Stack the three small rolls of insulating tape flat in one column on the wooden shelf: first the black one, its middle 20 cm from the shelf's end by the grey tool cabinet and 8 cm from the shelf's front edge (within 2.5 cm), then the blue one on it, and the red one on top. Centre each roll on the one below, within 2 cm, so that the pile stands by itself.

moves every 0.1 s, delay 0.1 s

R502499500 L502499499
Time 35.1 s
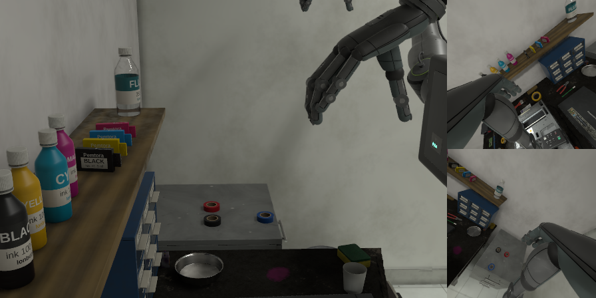C518 R578515662500600500400500502114t518487647i525624648m505625649r485625645l467623622e661511700 L551545442500600500600500498114t518513647i525376648m505376649r485375645l467377622e653489401

R499502500t500503501i500496501m500496500r500496500l500497501
R495507500500499499500t500505501i500495501m500493500r500495500l500497502
R488517500500499498500i500495501m500495500r500495500l500496502 L501500500
R480527501500498497500t500505500i500496500m500495500r500495500l500495503
R472538502500497497500t500505500i500496500m500496500r500495500
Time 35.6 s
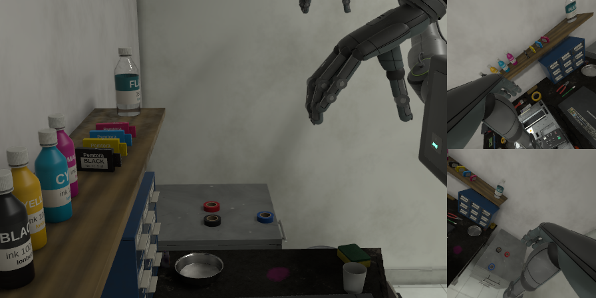C518 R576517662501600500400501502109t518492648i525619650m505619649r485620645l467620624e660512700 L551545442500600500600500498114t518513647i525376648m505376649r485375645l467377622e653489401

R465547502500496496500t500502500i500499500m500499500l500499500e461529518
R461554503500496496500t500509501i500497500m500497500l500499500e459533517 L501499500
R460559503500496496500t500501500i500500499m500499500e460537515
R461560502499496497500t500505501i500499500m500498500l500502499e457545516
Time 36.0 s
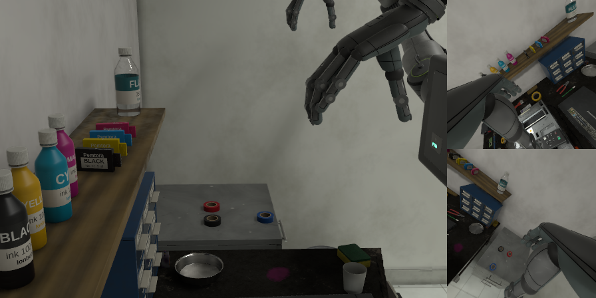C518 R565531663506600500400506498101t518497648i525616650m505616649r485616645l467614627e647521706 L551545442500600500600500498114t518513647i525376648m505376649r485375645l467377622e653488401

R462561501499496498500t500497499
R462561502499497499500
R463561503499497500500
R463562503498497500500
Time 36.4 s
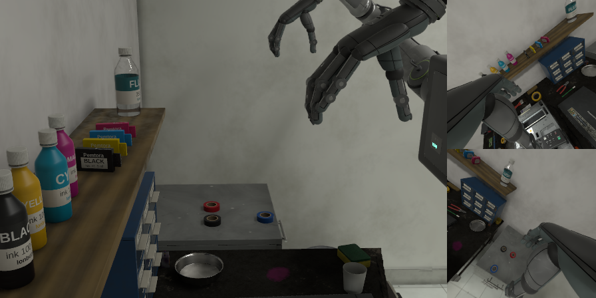C518 R552551663509600499401509493098t518498648i525615650m505614649r485616645l468613627e634536711 L551545442500600500600500498114t518513647i525376648m505376649r485375645l467377622e653489401

R464562503498497501500
R465562502498498502500
R465563502498498502500
R466563502498499503500
